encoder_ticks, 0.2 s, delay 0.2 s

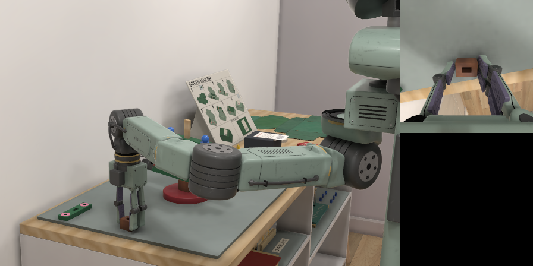R joints -62 95 86 98 85 94 67, 734 114 36, -1 0 -100, -97 23 1, 44. Torso joints 609. Base. Camera 26 1264 585, 40 -89 -24, -91 -41 2
1344,3123,3027,3165,3013,3112,2806,44,609,0,0,2048

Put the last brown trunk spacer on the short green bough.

1343,3123,3027,3166,3013,3112,2805,28,609,0,0,2048
